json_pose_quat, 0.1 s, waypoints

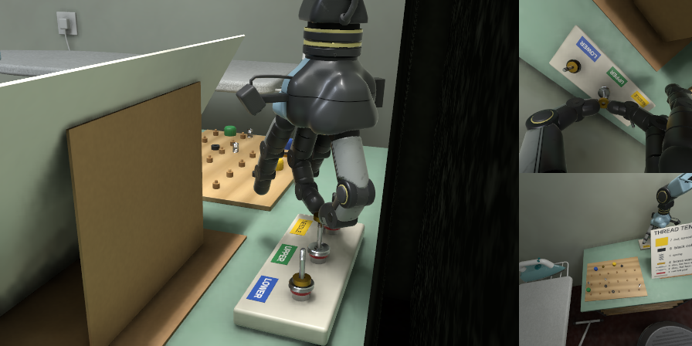R 794 -38 841, 0 -1 -100, -57 82 0, 11, tips 0 -21 158, 30 106 170, 0 13 160, -30 109 169. Camera 843 -566 1077, -21 92 -34, 97 23 2
{"arm": {"position": [0.794, -0.038, 0.841], "rotation": [0.001, 0.299, -0.954, 0.003], "gripper": 0.011, "thumb": [0.000, -0.021, 0.158], "index": [0.030, 0.106, 0.170], "middle": [0.000, 0.013, 0.160], "ring": [-0.030, 0.109, 0.169]}}

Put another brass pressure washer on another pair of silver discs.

{"arm": {"position": [0.794, -0.038, 0.837], "rotation": [0.002, 0.295, -0.956, 0.001], "gripper": 0.000, "thumb": [0.000, -0.018, 0.157], "index": [0.030, 0.107, 0.170], "middle": [0.000, 0.008, 0.158], "ring": [-0.030, 0.114, 0.166]}}
